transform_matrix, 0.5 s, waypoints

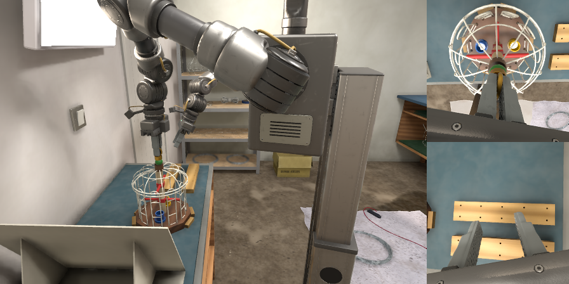R 549 -276 1020, 42 24 -87, 49 -87 0, 44. L 467 38 1106, 0 0 -100, 1 -100 0, 5. Base. Camera 22 800 1451, 29 -90 -34, -95 -30 -1
right matrix: 0.763 0.489 0.422 0.549 0.427 -0.872 0.237 -0.276 0.485 -0.001 -0.875 1.020; gripper: 0.044
left matrix: 1.000 0.007 0.000 0.467 0.007 -1.000 -0.001 0.038 0.000 0.001 -1.000 1.106; gripper: 0.005
base: 0.000 0.000 0.000

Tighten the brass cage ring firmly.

right matrix: 0.763 0.489 0.422 0.549 0.428 -0.872 0.237 -0.275 0.484 0.000 -0.875 1.019
left matrix: 1.000 -0.006 0.000 0.467 -0.006 -1.000 0.000 0.038 0.000 0.000 -1.000 1.106; gripper: 0.043
